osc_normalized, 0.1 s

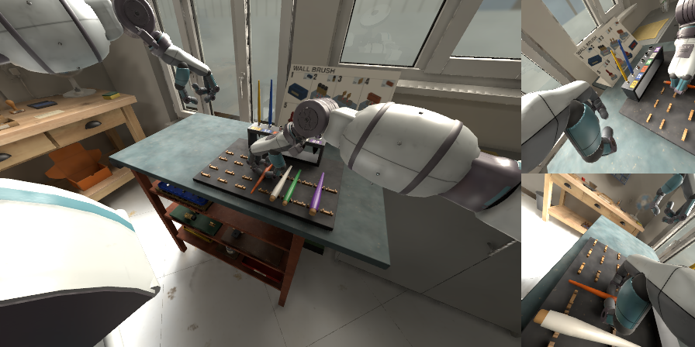R 551 368 14, -1 4 -100, -23 97 4, 0, tips 24 42 132, 27 70 135, 9 54 83. L 522 652 188, -1 -1 -100, -98 17 1, 9, tips 24 -37 133, 27 -78 135, 9 -54 93. Camera 240 61 388, 53 55 -64, 72 -69 0

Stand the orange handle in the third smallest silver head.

[0.004, 0.000, 0.048, 0.004, 0.015, -0.007, 1.00, 0.002, 0.006, 0.000, 0.000, 0.000, 0.000, 0.000, 0.000, 0.000, 0.000, 0.000, 0.000, 0.000, 0.000, 0.000, 0.85, 0.000, 0.000, 0.000, 0.000, 0.000, 0.000, 0.000, 0.000, 0.000]
